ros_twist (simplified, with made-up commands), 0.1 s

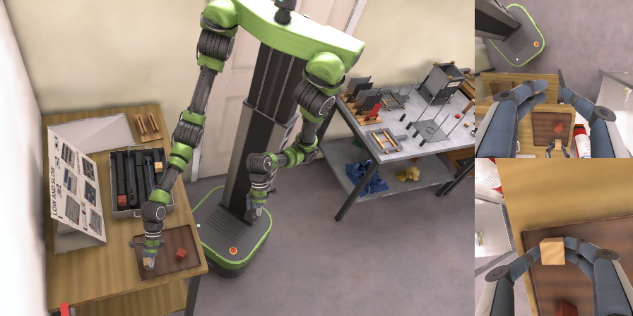R 710 -8 33, 21 -2 -98, -63 -77 -11, 32, tips 0 -26 145, 12 23 147, -12 23 146. L 340 223 201, 0 0 -100, 64 77 0, 21, tips 0 20 146, 12 -18 146, -12 -19 147. Base. Camera 1166 472 1484, -60 -27 -76, -56 81 16

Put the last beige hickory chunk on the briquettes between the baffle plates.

right_twist: {linear: {x: 0.001, y: 0.006, z: 0.019}, angular: {x: 0.00, y: 0.00, z: 0.00}}
right_gripper: {position: 0.016}
right_thumb: {thumb_x: 0.000, thumb_y: 0.000, thumb_z: 0.000}
right_index: {index_x: 0.000, index_y: 0.000, index_z: 0.000}
right_middle: {middle_x: 0.000, middle_y: 0.000, middle_z: 0.000}
left_twist: {linear: {x: 0.000, y: 0.000, z: 0.000}, angular: {x: 0.00, y: 0.00, z: 0.00}}
left_gripper: {position: 0.021}
left_thumb: {thumb_x: 0.000, thumb_y: 0.000, thumb_z: 0.000}
left_index: {index_x: 0.000, index_y: 0.000, index_z: 0.000}
left_middle: {middle_x: 0.000, middle_y: 0.000, middle_z: 0.000}
cmd_vel: {linear: {x: 0.000, y: 0.000}, angular: {z: 0.00}}
